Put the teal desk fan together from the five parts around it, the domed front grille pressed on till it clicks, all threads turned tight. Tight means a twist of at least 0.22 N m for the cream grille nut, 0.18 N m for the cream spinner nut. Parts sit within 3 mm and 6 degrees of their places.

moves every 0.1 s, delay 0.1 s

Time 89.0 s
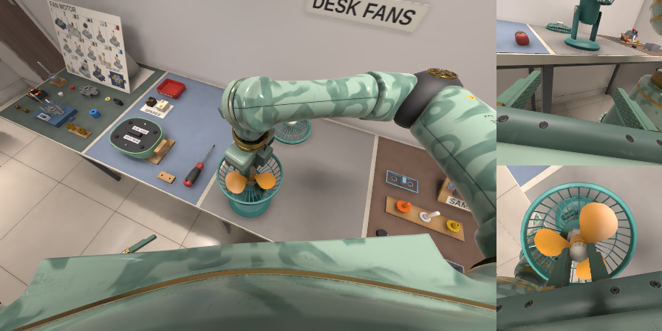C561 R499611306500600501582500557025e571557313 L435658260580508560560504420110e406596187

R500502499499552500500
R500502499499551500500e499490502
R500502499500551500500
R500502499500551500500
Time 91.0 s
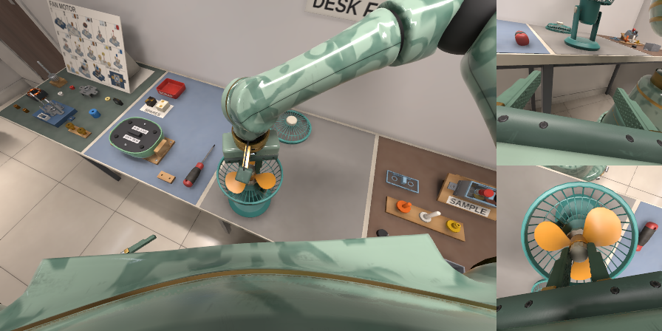C561 R499610306500600501400500504025e564526315 L435657260580508560560504420110e406595186

hold
R500500499500500500500
hold
R500499500500496500500
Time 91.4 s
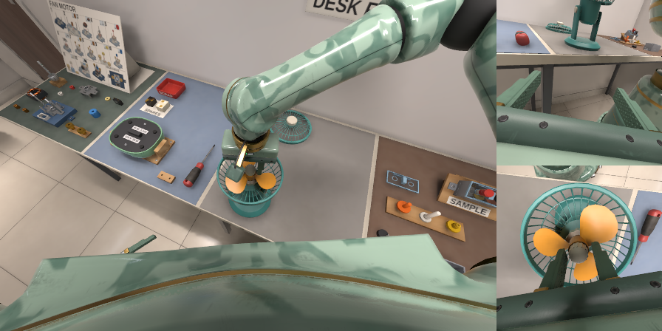C561 R499610305500600500400500509038e565526315 L435657260580508560560504420110e406595186

R500500500500477500500
R500500500500458500500e505514501
R500500500500451500500
R501500500500449500500
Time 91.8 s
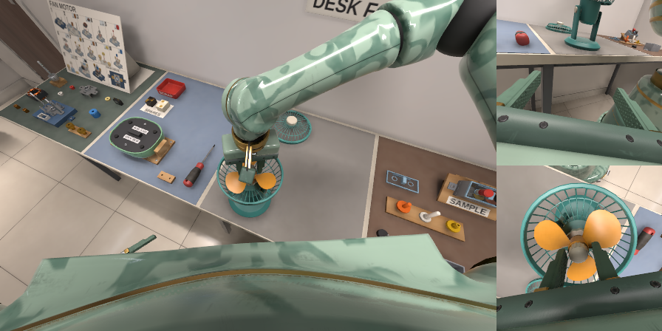C561 R499611306500600500410500457038e566532315 L435658260580508560560504420110e407596187

R501500499500448500500
R500499500500448500500e505517500
R500500500500448500500
R500500500501448500500
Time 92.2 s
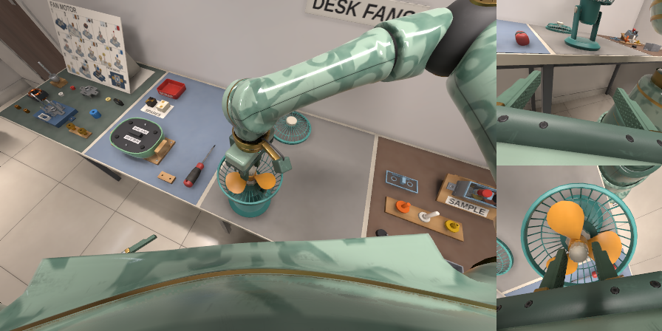C561 R499611306500600500458500409038e569538315 L435658260580508560560504420110e407596187

R500500500501448500500
R500500500500449500500
R500500499500449500500
R500500499500449500500
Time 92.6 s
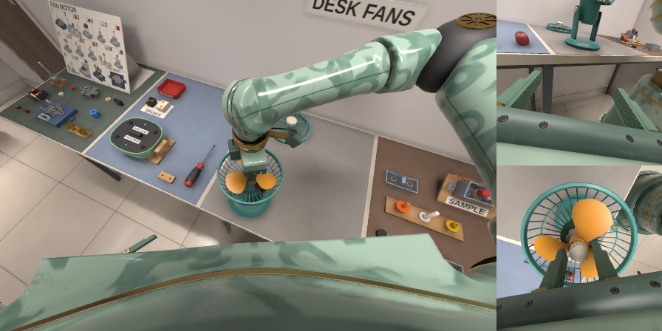C561 R499611306500600500536500407038e570544315 L435658260580508560560504420110e407596187

R500500500500449500500e502516499
R500500500500449500500
R500500500501449500500
R500499500501448500500
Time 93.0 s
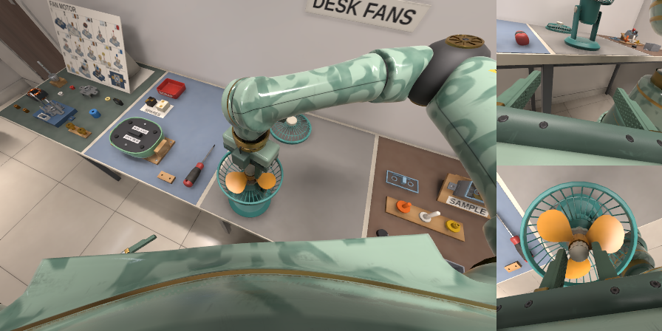C561 R499610305500600500592500460038e571549314 L435658260580508560560504420110e406595186

R500500499500448500500
R500500500500449500500e501517496
R500500500500449500500
R500500500500449500500
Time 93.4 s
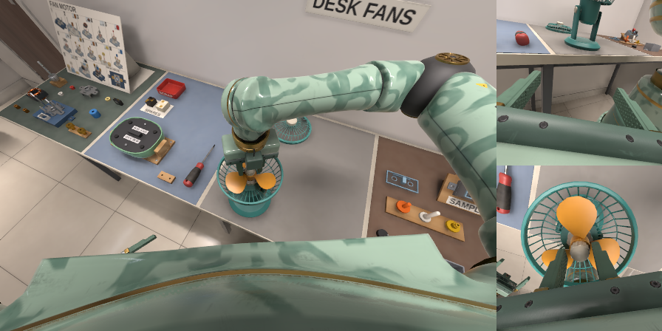C561 R499611306500600500593500538038e571556313 L435658260580508560560504420110e407596186

R500500500500448500500
R500500500500449500500
R500500500501449500500
R500500499500448500500e500518495
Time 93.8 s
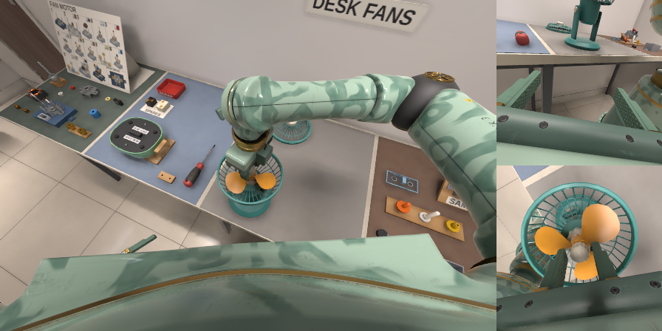C561 R499611306500600500539500592038e571562311 L435658260580508560560504420110e407596187

R500500499500448500500
R500500500500452500500
R500499500500470500500
R501500500
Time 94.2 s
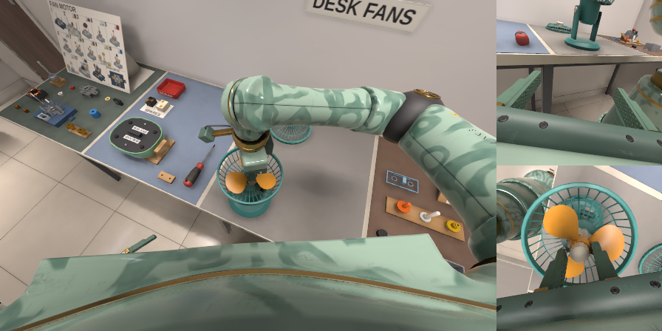C561 R499610305500600500465500593038e570567310 L435658260580508560560504420110e407596186

hold
hold
hold
hold
R500499500500500500462
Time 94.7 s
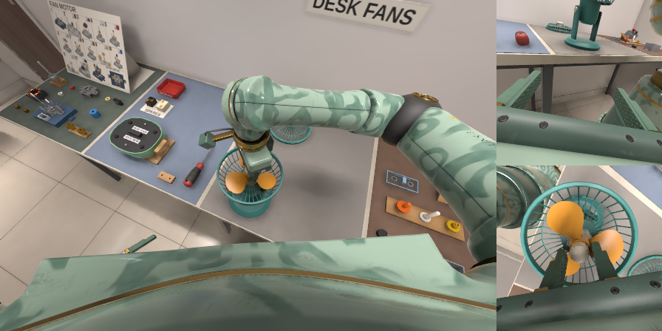C561 R499611305500600500464500593038e570568309 L435658260580508560560504420110e407596186

hold
hold
hold
R500500500500512500500
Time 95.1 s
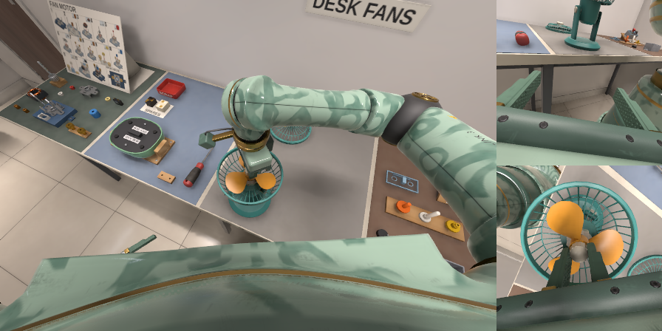C561 R499610306500600500464500593025e570567309 L435658260580508560560504420110e407596186

R500501500500533500500
R500501500500547500500e502490503
R500502499500552500500
R500503499500552500500
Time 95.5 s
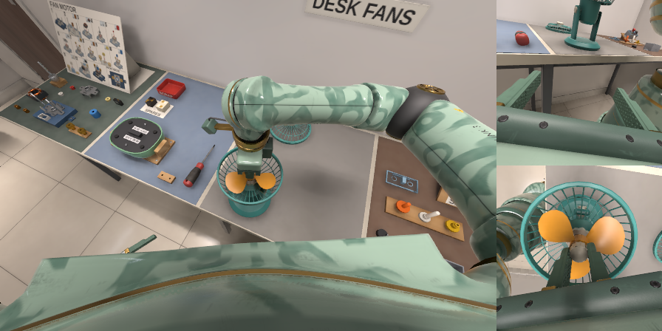C561 R499611306500600500526500596025e571563311 L435658260580508560560504420110e406596187

R500503499500552500500
R500504499500553500500e501491503
R500504499500552500500e500492502
R500504499500551500500e500490503
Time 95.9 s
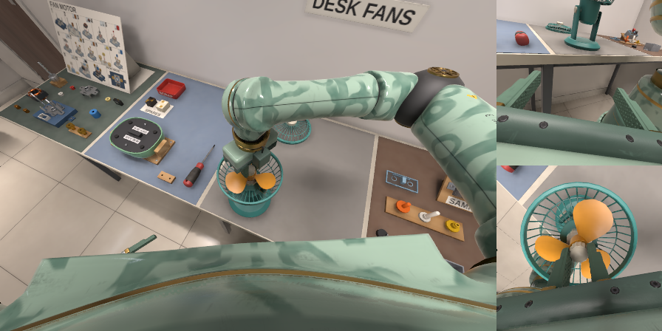C561 R499611306500600500588500548025e571557313 L435658260580508560560504420110e406596187

R500504499500552500500e499490503
R500504499499552500500
R500504499499552500500
R499504499499552500500
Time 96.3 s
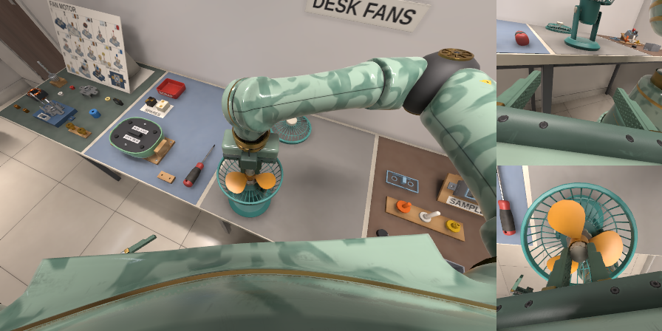C561 R499610306500600500596500471025e571550314 L435658260580508560560504420110e406596186

R499504499500552500500
R499504499500552500500e499492501
R499504499500552500500
R499504499500552501500
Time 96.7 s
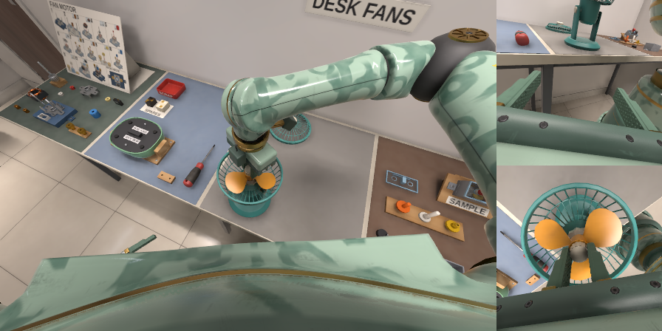C561 R499611306500600501546500411025e569545315 L435658260580508560560504420110e406596187

R499504499500552501500
R499504499499552500500
R499504499499553500500e497492501
R499504499499553500500
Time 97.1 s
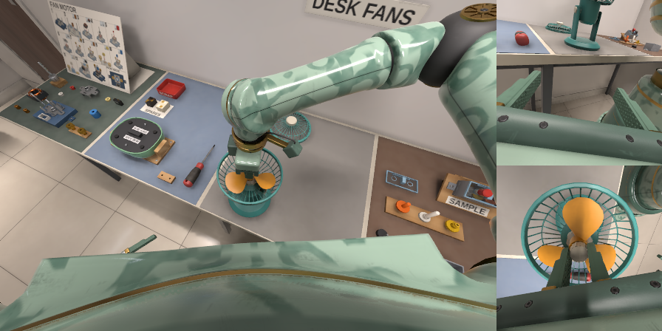C561 R499611306500600501467501405025e568538316 L435658260580508560560504420110e406596187

R499504499500552501500
R499504499500551501500
R499504499499551500500
R499504499499540500500
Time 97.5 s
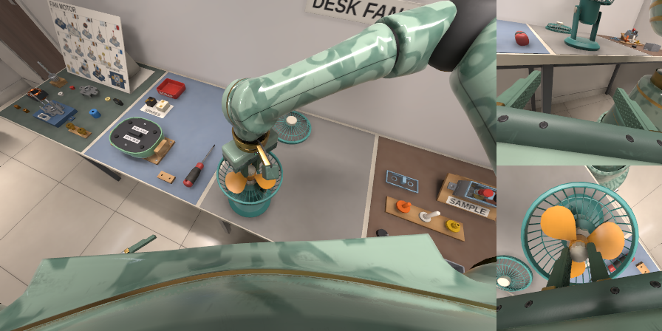C561 R499611306500600500410500457025e566532316 L435658260580508560560504420110e406596186

R499504499500520500500
hold
hold
R500502499
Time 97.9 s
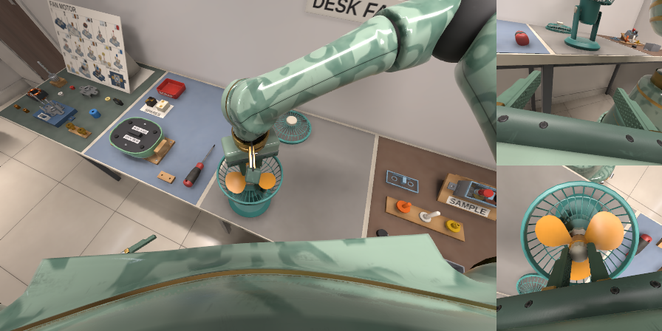C561 R499611306500600501404501472025e566530315 L435658260580508560560504420110e406596186

R500500500499501501513
hold
R500499499500500500500
R500499499
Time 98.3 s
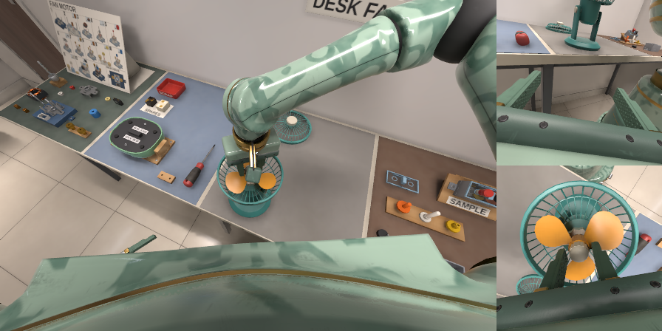C561 R499611306500600500404500473038e566530315 L435658260580508560560504420110e406595186

hold
hold
R500500500
hold
R500500500
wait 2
R503489505501501500500e507497499
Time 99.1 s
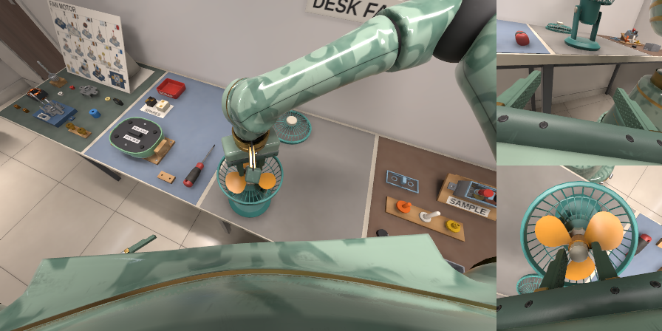C561 R499611306500600500404500473038e566530315 L435658260580508560560504420110e407596186

R507479512502501501500e513490497
R514480524503501501500
R521488537504502501500
R525497545505503501500
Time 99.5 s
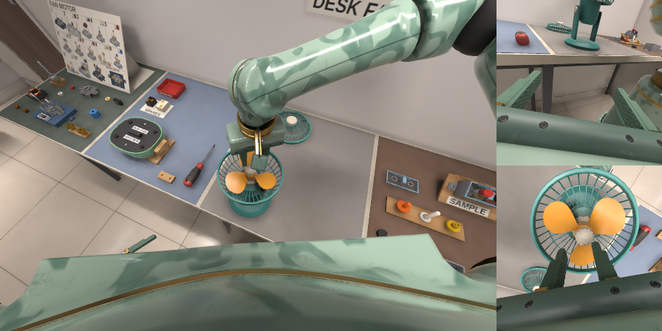C561 R503603314499600504403500475038e575527314 L435658260580508560560504420110e407596186

R526504546505502500503
R525509546506502500500
R525513546506503501508
R525516545506503501500
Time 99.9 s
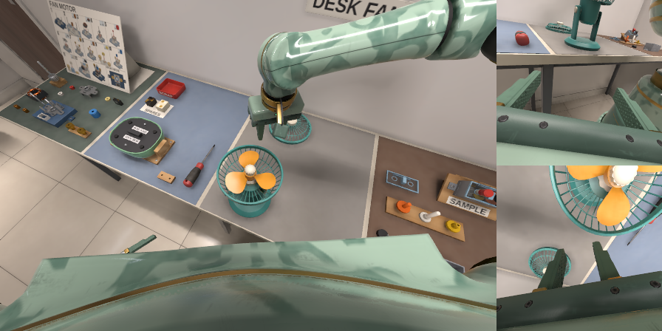C561 R515606335498599512402501478047e584532311 L435658260580508560560504420110e407595186

R525517545506503501506
R524519545506502501500
R523521544506502501505
R523522543506503501500
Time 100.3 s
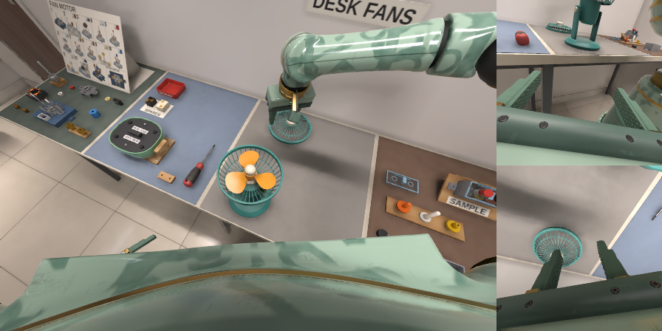C561 R527615357497598521402501483058e588540310 L435658260580508560560504420110e406595186

R523523543506503501506
R522526542506503501500
R520527540507502501500
R518529535506502501500
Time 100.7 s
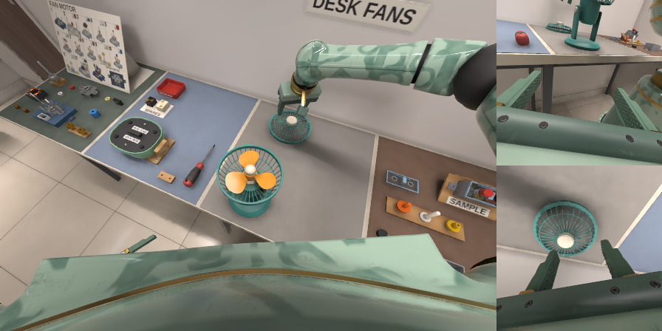C561 R536625373497596527401501487064e586550310 L435658260580508560560504420110e406595186

R515529530505502502500
R510525521505502501500
R505520511
R500511504
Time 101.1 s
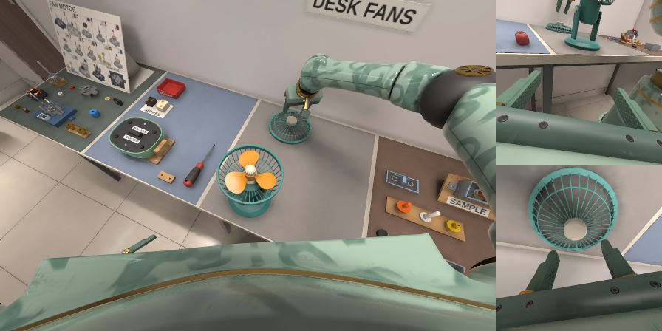C561 R542637385497594533401500489064e580558310 L435658260580508560560504420110e406595186

hold
R499500500
hold
R499501500
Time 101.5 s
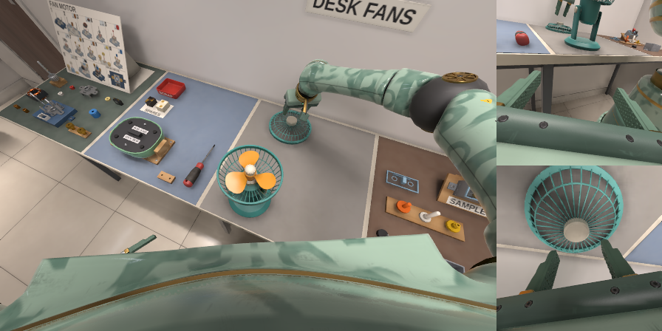C561 R542638385497594534401500489064e580559310 L435658260580508560560504420110e406595186

R499508500
R500515500
R501519500501500501500
R500520500
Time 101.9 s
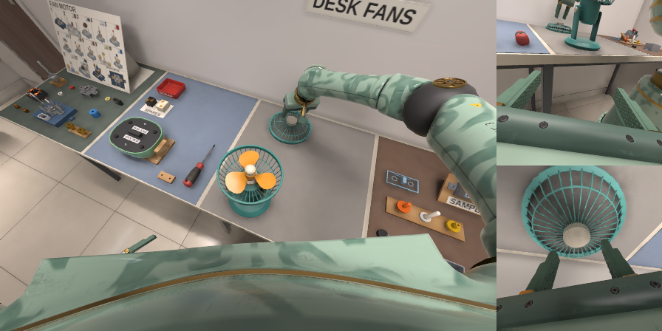C561 R542644385496594534401500489064e578562310 L435658260580508560560504420110e407595186

R500516500
R500511500
R500505500
hold
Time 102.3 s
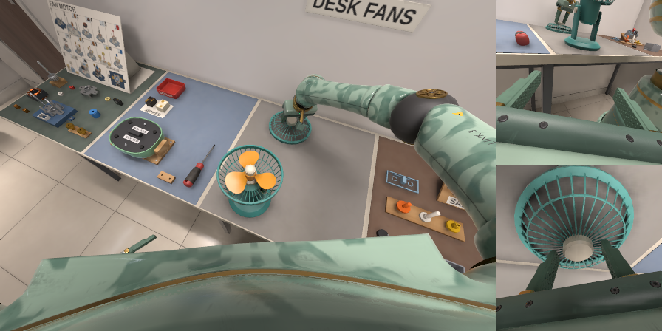C561 R542650386496594535401500489064e575566309 L435658260580508560560504420110e407595186

hold
R500499499500500500460
R500499500500500500460
R500500500500500500460
R500500500500500500490
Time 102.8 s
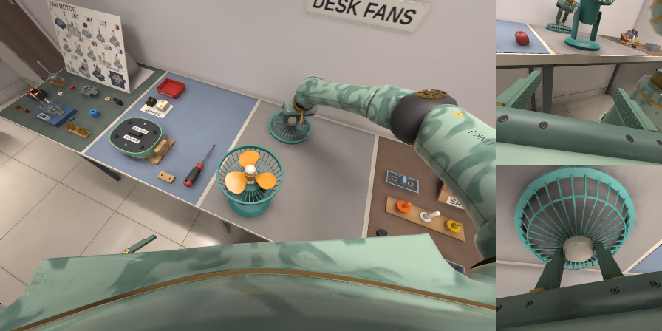C561 R542650386496594535401500489042e575566309 L435658260580508560560504420110e406595186

R500500499500500500490
R500500499500500500490
hold
R500500500
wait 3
R499485499500499500500e507487502
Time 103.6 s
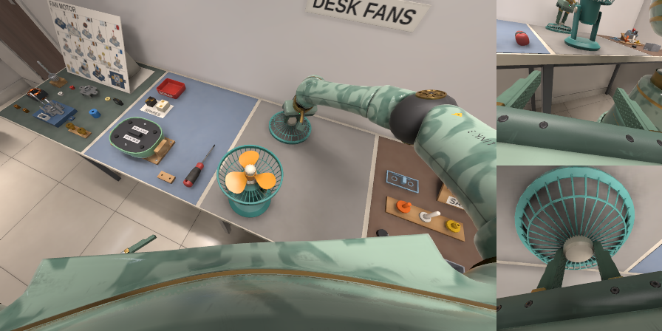C561 R542650386496594535401500489042e575566309 L435658260580508560560504420110e406595186

R498470497500496500500
R495457491500494500500
R492451485500493500500
R489450479500492500500
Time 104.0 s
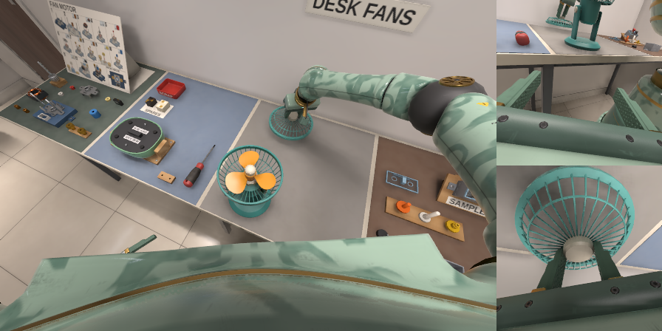C561 R541636383494593535401500483042e585555309 L435658260580508560560504420110e407596186

R486453474499491500500e522470497
R483457470499491500500
R481460466499492499500
R479463462499492500500
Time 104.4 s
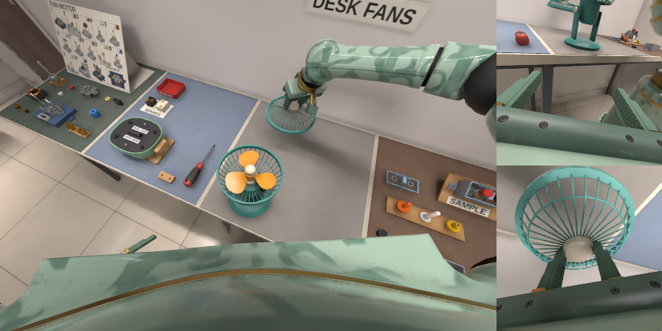C561 R534616371489594534405500470042e594543307 L435658260580508560560504420110e406595186

R478466460499491500500
R477469459500491500500
R476473457500492500500
R476476456499492500500
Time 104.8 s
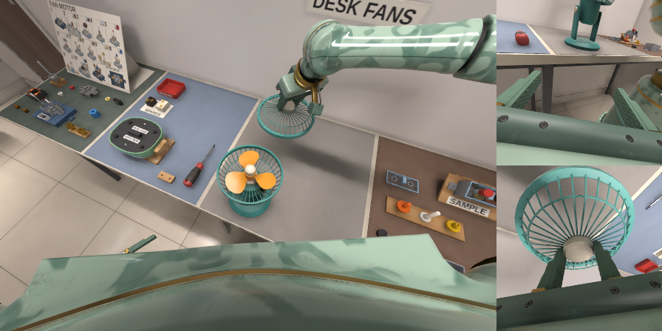C561 R523600351485593532410500457042e597535306 L435658260580508560560504420110e406595186

R475478455499491500500
R474481454500491500500
R474483452500492500500
R474487451499492500500
